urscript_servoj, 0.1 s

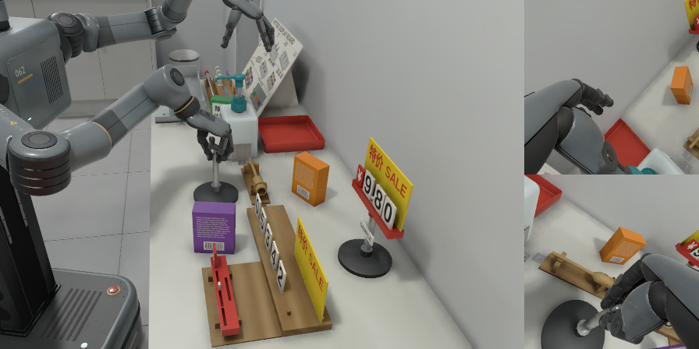R joints 68 48 -69 119 43 -80 79, 558 -1 926, 1 1 -100, 99 14 1, 5, tips 16 34 123, 24 55 125, 6 56 124, -14 42 56. L joints 66 63 -30 110 65 -101 53, 602 215 1150, 0 0 -100, -100 -7 0, 96, tips 17 13 122, 29 -106 123, 6 -107 125, -18 -107 121. Torso joints 584. Camera 764 -964 1483, -7 85 -53, 99 11 4
servoj([1.1853, 0.8412, -1.2109, 2.0788, 0.7481, -1.3949, 1.3775]) # right
rq_move(242) # right
set_thumb([0.016, 0.034, 0.123]) # right
set_index([0.024, 0.055, 0.125]) # right
set_middle([0.006, 0.056, 0.124]) # right
set_ring([-0.014, 0.042, 0.056]) # right
servoj([1.1552, 1.0958, -0.5166, 1.9204, 1.1262, -1.7615, 0.9184]) # left
rq_move(0) # left
set_thumb([0.017, 0.013, 0.122]) # left
set_index([0.029, -0.106, 0.123]) # left
set_middle([0.006, -0.107, 0.125]) # left
set_ring([-0.018, -0.107, 0.121]) # left
set_torso([0.584])

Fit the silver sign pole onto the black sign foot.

servoj([1.1824, 0.8467, -1.2088, 2.0778, 0.7491, -1.3917, 1.3724]) # right
rq_move(255) # right
set_thumb([0.019, 0.054, 0.116]) # right
set_index([0.023, 0.045, 0.121]) # right
set_middle([0.006, 0.047, 0.120]) # right
set_ring([-0.013, 0.042, 0.057]) # right
servoj([1.1570, 1.0941, -0.5187, 1.9192, 1.1250, -1.7620, 0.9187]) # left
